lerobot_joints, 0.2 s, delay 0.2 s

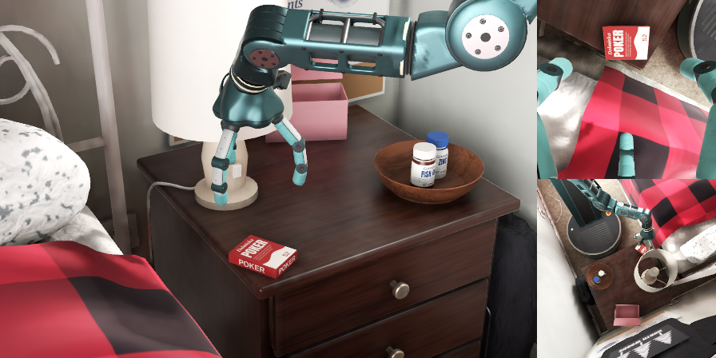R joints -47 20 71 -32 -66 -124, 431 298 689, 0 0 -100, -100 4 0, 125, tips 0 -71 153, 61 35 153, -61 35 153. Torso joints 625. Camera -506 783 1248, 77 -42 -47, -49 -87 -2
{"j1.pos": -47.0, "j2.pos": 19.8, "j3.pos": 71.1, "j4.pos": -32.3, "j5.pos": -65.8, "j6.pos": -123.8, "grip.pos": 85, "thumb_x.pos": 0.0, "thumb_y.pos": -71.2, "thumb_z.pos": 152.6, "index_x.pos": 61.0, "index_y.pos": 35.2, "index_z.pos": 152.8, "middle_x.pos": -61.4, "middle_y.pos": 35.5, "middle_z.pos": 152.8, "t1.pos": 625.4}

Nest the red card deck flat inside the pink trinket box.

{"j1.pos": -47.0, "j2.pos": 19.6, "j3.pos": 72.4, "j4.pos": -32.1, "j5.pos": -66.7, "j6.pos": -124.4, "grip.pos": 85, "thumb_x.pos": 0.0, "thumb_y.pos": -70.8, "thumb_z.pos": 152.0, "index_x.pos": 61.5, "index_y.pos": 35.2, "index_z.pos": 152.7, "middle_x.pos": -61.4, "middle_y.pos": 36.2, "middle_z.pos": 152.7, "t1.pos": 585.6}
